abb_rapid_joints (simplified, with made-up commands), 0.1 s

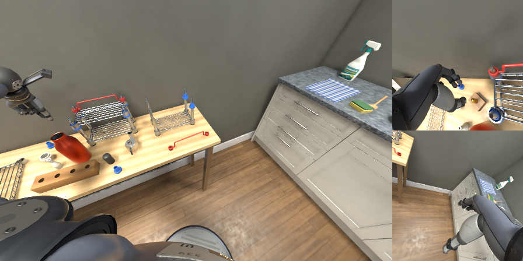R joints 104 111 -68 124 -78 84 -172, 330 -450 321, 0 0 -100, 99 14 0, 96, tips 15 -12 123, 21 106 124, 4 106 125, -13 107 122, -28 104 102. L joints 52 99 -52 83 62 -73 65, 389 744 205, -1 0 -100, -28 -96 0, 31, tips 15 -24 125, 24 -70 125, 6 -69 125, -10 -40 66, -22 -39 59. Torso joints 726. Camera 127 19 577, 66 16 -74, 24 -97 0
T_ROB_R: MoveAbsJ [104.0,110.5,-68.2,124.2,-78.4,84.5,-171.9], v10, fine, tool0;
T_ROB_R: g_MoveTo 96.0;
T_ROB_R: Set_thumb [15.0,-12.0,123.1];
T_ROB_R: Set_index [21.1,105.7,124.2];
T_ROB_R: Set_middle [4.0,106.3,125.3];
T_ROB_R: Set_ring [-12.5,106.7,121.6];
T_ROB_R: Set_little [-28.1,104.4,102.2];
T_ROB_L: MoveAbsJ [51.8,98.6,-52.3,82.7,62.5,-73.0,64.6], v10, fine, tool0;
T_ROB_L: g_MoveTo 30.6;
T_ROB_L: Set_thumb [15.4,-23.7,124.7];
T_ROB_L: Set_index [24.2,-69.5,125.2];
T_ROB_L: Set_middle [6.2,-69.0,124.9];
T_ROB_L: Set_ring [-9.9,-40.2,65.7];
T_ROB_L: Set_little [-21.6,-39.3,59.4];
Set_torso [725.9];

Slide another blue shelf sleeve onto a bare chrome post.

T_ROB_R: MoveAbsJ [104.0,110.5,-68.2,124.2,-78.5,84.5,-171.9], v10, fine, tool0;
T_ROB_L: MoveAbsJ [49.2,96.9,-56.6,72.7,64.0,-65.0,63.1], v400, fine, tool0;
T_ROB_L: g_MoveTo 31.3;
T_ROB_L: Set_thumb [15.5,-23.6,124.8];
T_ROB_L: Set_index [24.2,-70.3,125.2];
T_ROB_L: Set_middle [6.2,-69.0,124.8];
T_ROB_L: Set_ring [-10.0,-40.1,65.4];
T_ROB_L: Set_little [-20.9,-39.3,58.8];
